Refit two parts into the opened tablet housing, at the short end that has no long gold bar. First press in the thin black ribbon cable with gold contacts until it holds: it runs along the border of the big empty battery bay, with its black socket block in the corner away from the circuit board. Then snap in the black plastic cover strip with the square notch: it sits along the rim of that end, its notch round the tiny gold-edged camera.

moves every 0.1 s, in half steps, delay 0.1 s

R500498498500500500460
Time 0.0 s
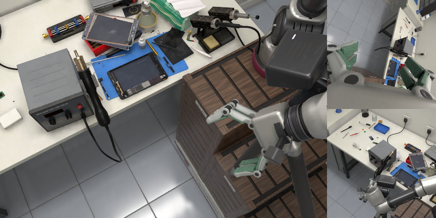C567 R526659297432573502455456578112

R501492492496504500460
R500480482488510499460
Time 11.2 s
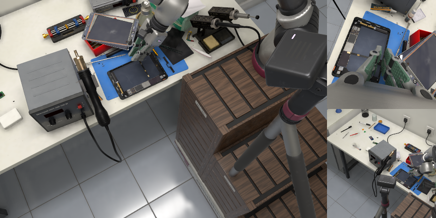C567 R477744413447582477456496590011

R542514520
R523514510
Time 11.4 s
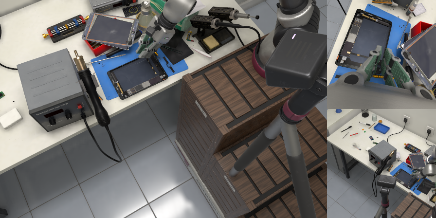C567 R481745414447582477456496590011

R508510503
R502506500
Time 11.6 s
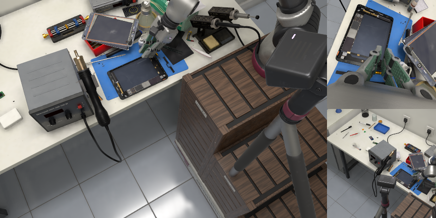C567 R482747415447582477456497590011

R500504500
hold
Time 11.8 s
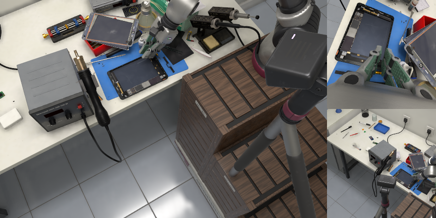C567 R482748415447582477456497590011

hold
hold
R504502502502500500500
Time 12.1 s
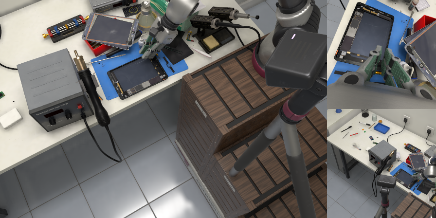C567 R482748415447582477456497590011

R507508507502502500500
R506506505
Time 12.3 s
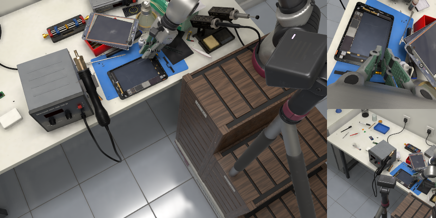C567 R483749416448582478456496590011

R502502500500500500510
R500500498500500500505
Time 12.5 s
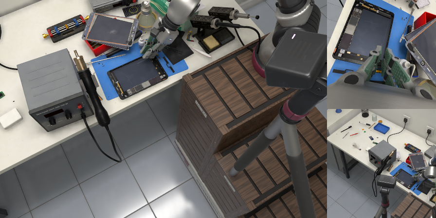C567 R483749416447582478457496590011

hold
R502498500
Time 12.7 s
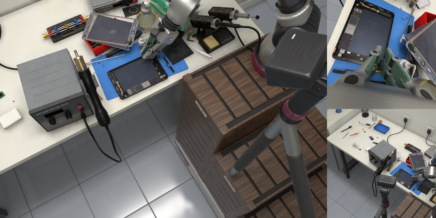C567 R483750416447582478457496590011

hold
hold
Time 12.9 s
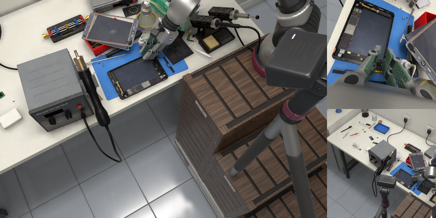C567 R483750416447582478457496590016

hold
R499494494496498498500
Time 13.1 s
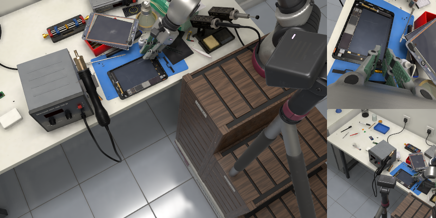C567 R483750416447582478457496590016

R499492488492496497500
R501496488494498497500
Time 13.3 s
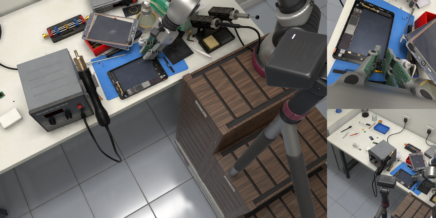C567 R483749416448582476456498590016

R503502490
R503506494
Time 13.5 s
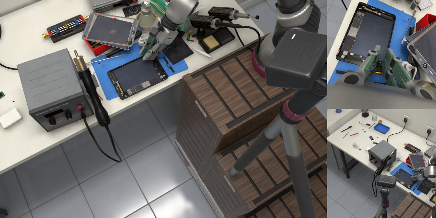C567 R483749415449582474456500590016

R502508496
R502506498
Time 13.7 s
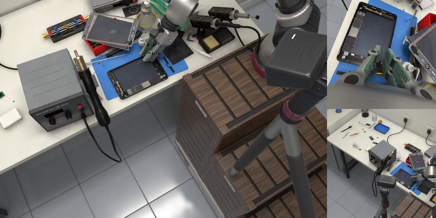C567 R483750414449582475456500590016

hold
hold
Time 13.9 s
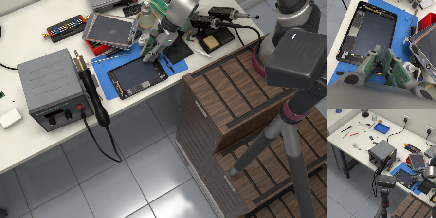C567 R483750414449582475456500590016

R506494497500500500540
R513482493500500498540
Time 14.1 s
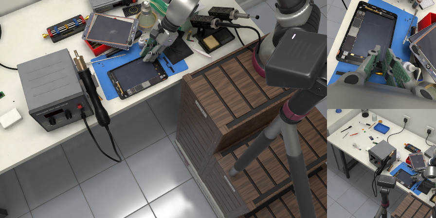C567 R483750414449582475456500590017

R529476485500498498540
R544476476500496498540
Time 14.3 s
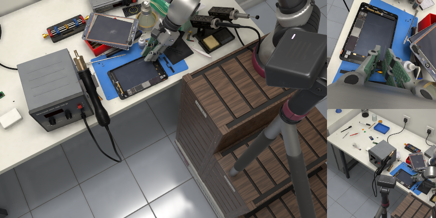C567 R485748413449583475455500589019

R555486473502496498540
R555498473502496498538
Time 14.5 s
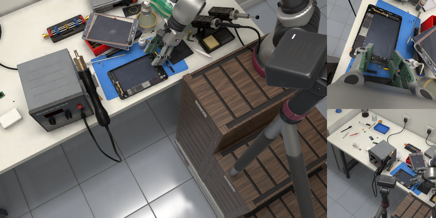C567 R492746410450583475454500589057

R546508478500498498500
R531514485
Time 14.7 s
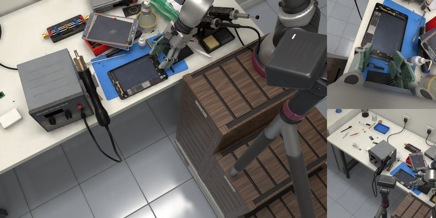C567 R497747407451584475453499588056

R517514491
R506508497
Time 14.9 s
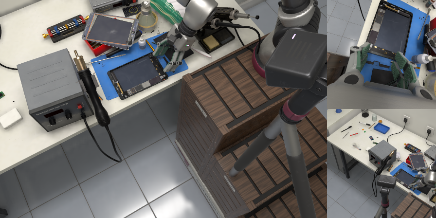C567 R499748406451584474453500588088

R502502498
hold
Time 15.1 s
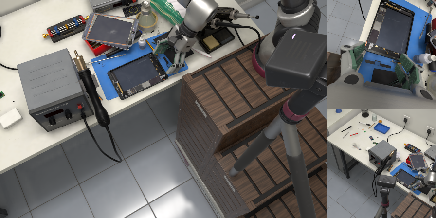C567 R499749406451584474453500588088

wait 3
R500500500
hold
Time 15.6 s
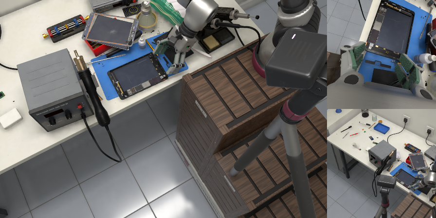C567 R499749406452584474453500588088

hold
R500498498
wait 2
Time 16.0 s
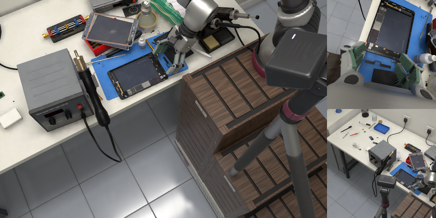C567 R499749406452584474453500588088

R502508500
R502516500500500500494
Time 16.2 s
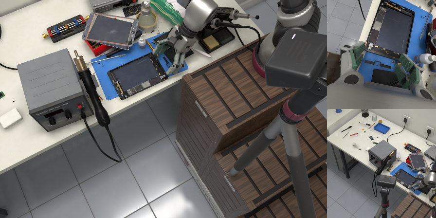C567 R499750406452584474453500588088

hold
R500502498
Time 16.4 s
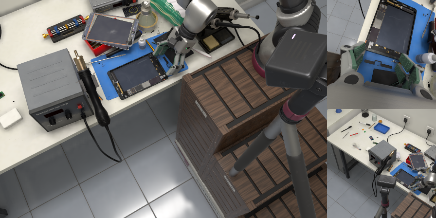C567 R499752406452584474453500588088

hold
R500500498500500500491
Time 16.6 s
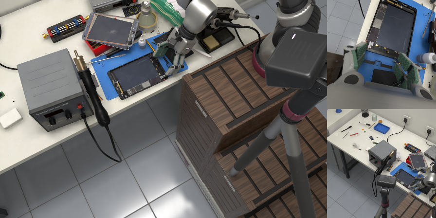C567 R499752406452584474453500588082

hold
hold
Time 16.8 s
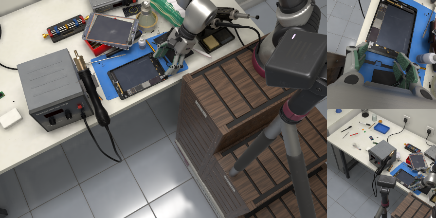C567 R499752406452584474453500588078

hold
R502496500500500500494
hold
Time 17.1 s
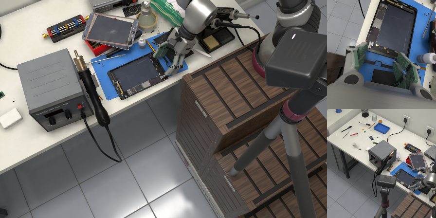C567 R499752406452584474453500588078

hold
hold
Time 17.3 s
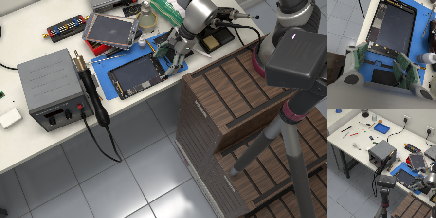C567 R499752406452584474453500588078

R500486498
R494474497
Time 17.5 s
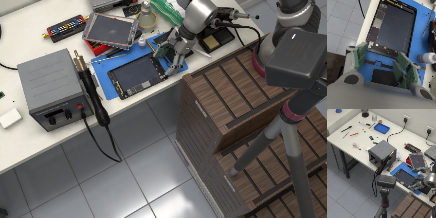C567 R499751406452584474453500588078

R474474498500502500500
R452480500500504500500
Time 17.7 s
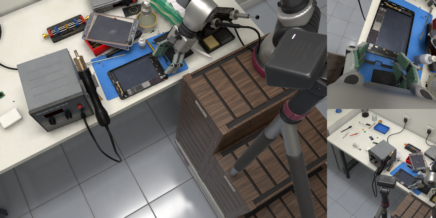C567 R497748406451583474454500589078

R450492498500504500500
R462502499500504500500
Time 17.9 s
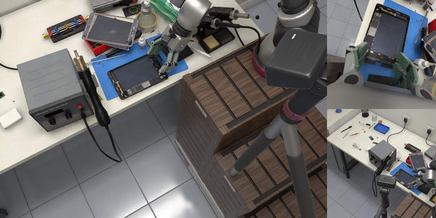C567 R491747406451584475455501589078

R478506500
R494504499
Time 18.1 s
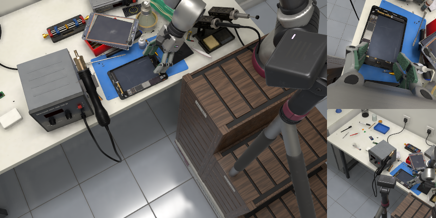C567 R488748406451584475456501590078

R500502498
R502502500
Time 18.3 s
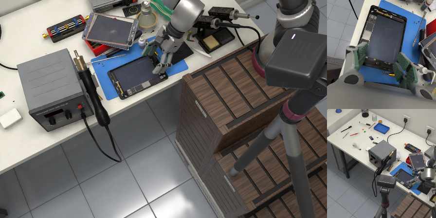C567 R488749406451584475456501590078

hold
hold
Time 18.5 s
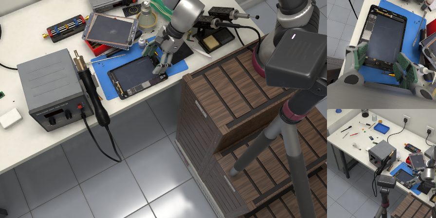C567 R488749406451584475456501590078

hold
R500504498
R500508498502502500500
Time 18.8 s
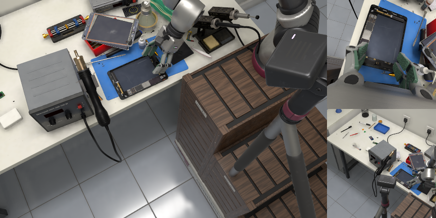C567 R488749406451583475456501590078

R502506500
R502500500500500500510
